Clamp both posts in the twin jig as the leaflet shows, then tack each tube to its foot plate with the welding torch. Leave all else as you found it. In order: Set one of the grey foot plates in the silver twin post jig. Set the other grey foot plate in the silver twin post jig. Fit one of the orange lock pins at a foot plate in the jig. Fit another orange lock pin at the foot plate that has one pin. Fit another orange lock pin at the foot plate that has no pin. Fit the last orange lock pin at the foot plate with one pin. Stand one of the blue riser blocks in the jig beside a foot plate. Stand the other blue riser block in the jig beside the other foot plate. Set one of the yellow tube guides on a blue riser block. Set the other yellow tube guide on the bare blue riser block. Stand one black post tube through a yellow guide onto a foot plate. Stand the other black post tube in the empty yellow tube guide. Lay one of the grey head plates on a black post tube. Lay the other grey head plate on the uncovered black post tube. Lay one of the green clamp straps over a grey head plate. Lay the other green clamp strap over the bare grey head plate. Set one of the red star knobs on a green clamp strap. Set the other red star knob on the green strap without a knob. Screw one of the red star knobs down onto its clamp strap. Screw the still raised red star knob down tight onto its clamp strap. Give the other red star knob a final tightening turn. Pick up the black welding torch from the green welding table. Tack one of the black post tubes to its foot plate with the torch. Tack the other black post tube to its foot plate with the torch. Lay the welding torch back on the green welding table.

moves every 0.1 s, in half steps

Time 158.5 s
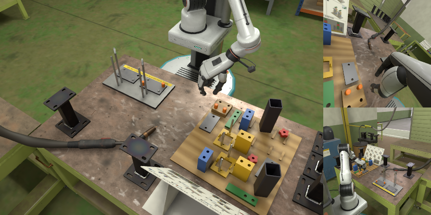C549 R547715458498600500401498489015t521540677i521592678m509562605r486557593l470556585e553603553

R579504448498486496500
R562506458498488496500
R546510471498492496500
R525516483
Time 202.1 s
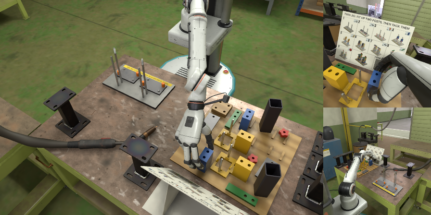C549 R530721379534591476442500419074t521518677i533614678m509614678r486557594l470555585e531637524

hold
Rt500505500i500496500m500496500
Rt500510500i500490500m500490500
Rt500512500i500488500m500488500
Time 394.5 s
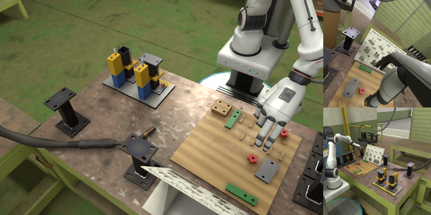C549 R588684376498600500430499429117t522497677i534635678m509635678r486557594l470555584e606596504

R535502463497490499500
R522502476
R512500488t499501500
hold
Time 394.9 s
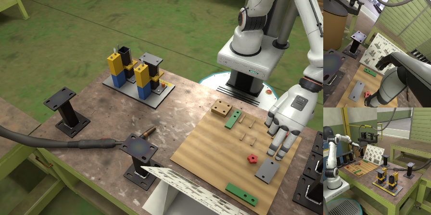C549 R594684370498600499433498426116t522497677i534635678m509635678r486557594l470555584e607598499

hold
R499498503499498498500
hold
hold
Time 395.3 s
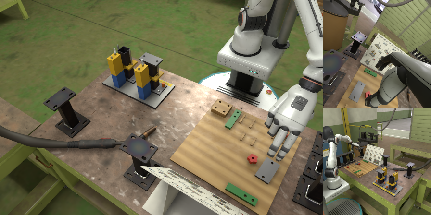C549 R594684370499600499434499425116t521498677i534635678m509635678r486557594l470555584e607598499

hold
hold
hold
R497496504
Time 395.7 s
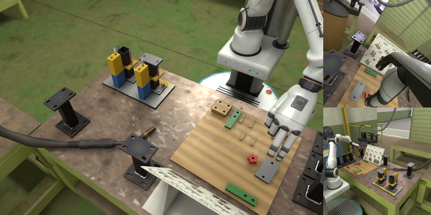C549 R594684370499600499434499425116t521498677i534635678m509635678r486557594l470555584e607598499

hold
hold
hold
B500497502
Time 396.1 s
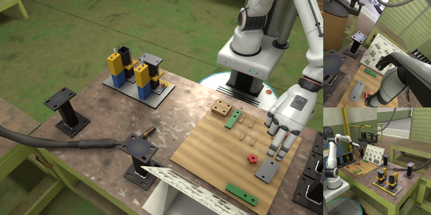C549 R594684370499600499434499425116t521498677i534635678m509635678r486557594l470555584e607598500

B499490507
B499484511
B499487509
hold
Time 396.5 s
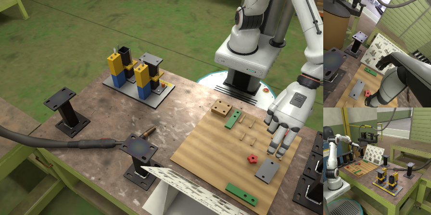C549 R594684373499600499435499424116t521498677i534635678m509635678r486557594l470555584e605598503

hold
hold
hold
hold
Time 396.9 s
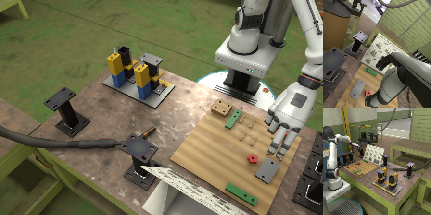C549 R595684373499600499436499424116t521498677i534635678m509635678r486557594l470555584e605598503

R499502503
R499510503e500514500
R499522503e500528500
R501534502e500538500
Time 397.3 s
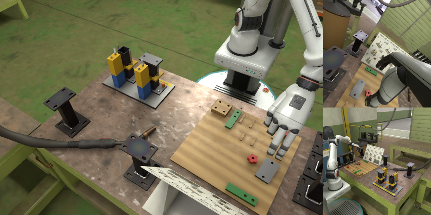C549 R594687373499600499435499424116t521498677i534635678m509635678r486557594l470555584e605601503

R501542502e501542497
R499552503e501544497
R499548503e501544497
R499540503e500542500
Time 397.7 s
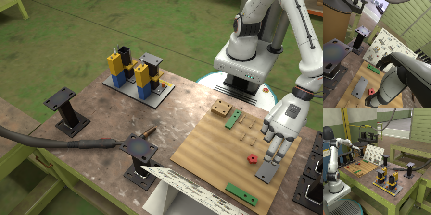C549 R594698373499600499436499424116t521498677i534635678m509635678r486557594l470555584e605610502

R499536503e500542500
R499540503e500542500
R501540502e500542500
R501538502e500542500
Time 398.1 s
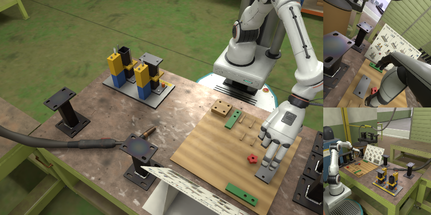C549 R594706373499600499436499424116t521498677i534635678m509635678r486557594l470555584e605619502

R499538503e500542500
R499538503e500542500
R499538503e500542500
R501538502e500542500
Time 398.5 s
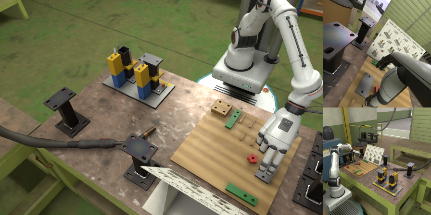C549 R595716373499600499436499424116t521498677i534635678m509635678r486557594l470555584e605628502

R499538503e500542500
R499540503e500542500
R499534503e500542500
R501524502e501538502
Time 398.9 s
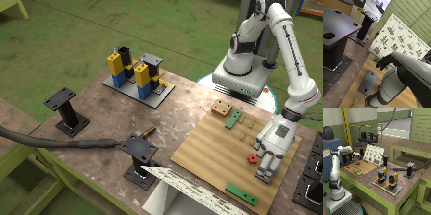C549 R594725373499600499435499424116t521498677i534635678m509635678r486557594l470555584e605638502

R501512502e501524502
hold
hold
hold
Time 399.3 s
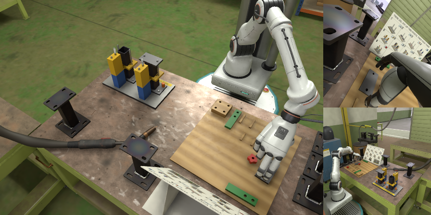C549 R595727373499600499435499424116t521498677i534635678m509635678r486557594l470555584e605641503

hold
hold
hold
hold
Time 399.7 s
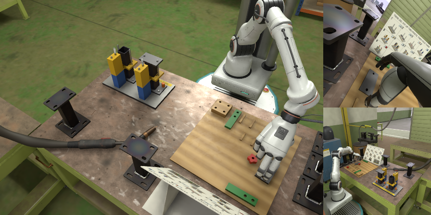C549 R595727373499600499435499424116t521498677i534635678m509635678r486557594l470555584e605641503

hold
hold
hold
hold
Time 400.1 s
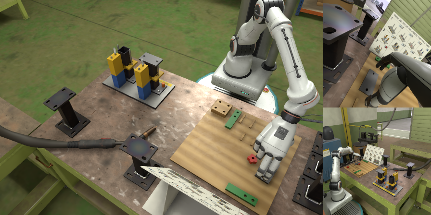C549 R595727373499600499435499424116t521498677i534635678m509635678r486557594l470555584e605641503

hold
R498480496501500502500t500499500i500501500m500501500
R496466493502500504500
R496476493500500500500
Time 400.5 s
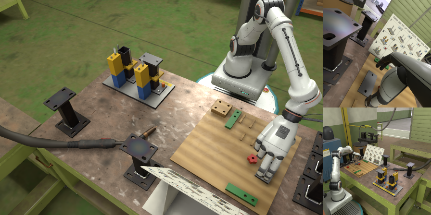C549 R594724372498600499436498424117t521497677i534635678m509636678r486557594l470555584e605641502

R496500497
R497518499499502498500
R498522501499502498500
R499514503
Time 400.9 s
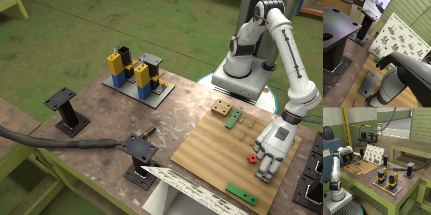C549 R594726371499600499435499424118t521497677i534636678m509636678r486557594l470555584e605642501

hold
hold
hold
hold
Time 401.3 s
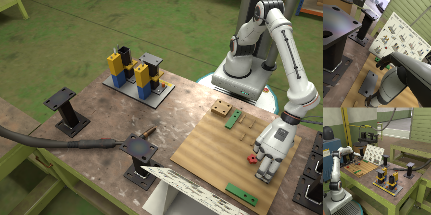C549 R594726371499600499435499424118t521497677i534636678m509636678r486557594l470555584e605642501

hold
hold
hold
hold
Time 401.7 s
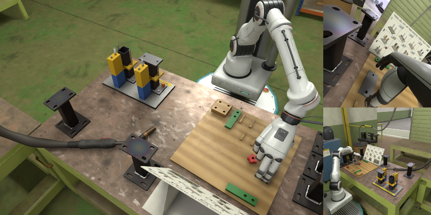C549 R594726371499600499435499424118t521497677i534636678m509636678r486557594l470555584e605642501

hold
hold
hold
hold
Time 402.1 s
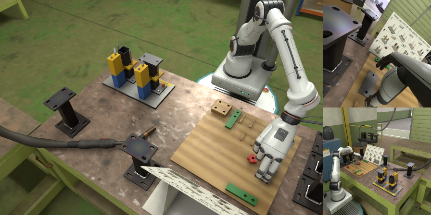C549 R594726371499600499435499424118t521497677i534636678m509636678r486557594l470555584e605642501

hold
hold
hold
hold
